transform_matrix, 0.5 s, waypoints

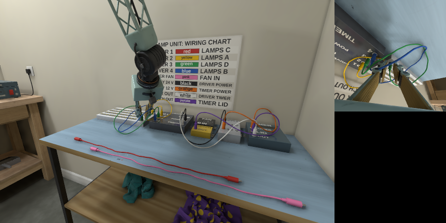R 838 -242 905, 45 40 -80, -67 75 0, 23. Camera 185 -648 1155, 89 36 -29, 38 -92 0
matrix: -0.596 -0.665 0.449 0.838 -0.529 0.747 0.404 -0.242 -0.604 0.003 -0.797 0.905; gripper: 0.023

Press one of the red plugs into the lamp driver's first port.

matrix: -0.801 -0.451 0.393 0.800 -0.255 0.852 0.457 -0.254 -0.541 0.266 -0.798 1.020
